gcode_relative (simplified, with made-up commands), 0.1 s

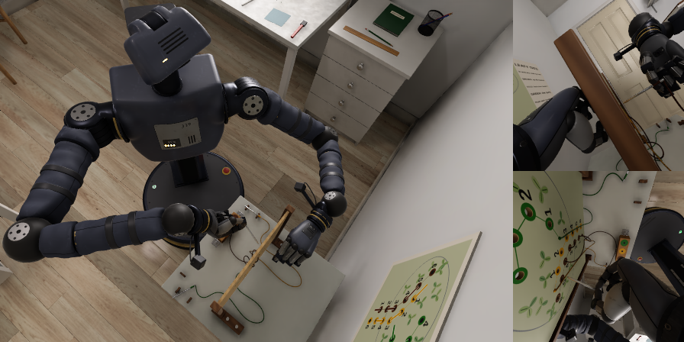R 420 127 958, -3 98 -22, -2 -22 -98, 0, tips 18 37 107, 19 51 108, 6 44 65, -10 42 58, -22 41 53. L 533 178 952, 34 -69 -64, -38 53 -76, 8, tips 18 -31 106, 18 -64 108, 7 -44 74, -10 -40 66, -21 -39 60. Base. Camera 645 14 1791, -40 20 -89, 28 96 9

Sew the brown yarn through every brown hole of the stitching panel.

T1 G91 G1 X0.9 Y0.8 Z0.4 A0.0 B0.0 C0.0 S0.2
T2 G91 G1 X-0.4 Y-0.1 Z-0.2 A-0.2 B0.9 C-1.5 S7.6
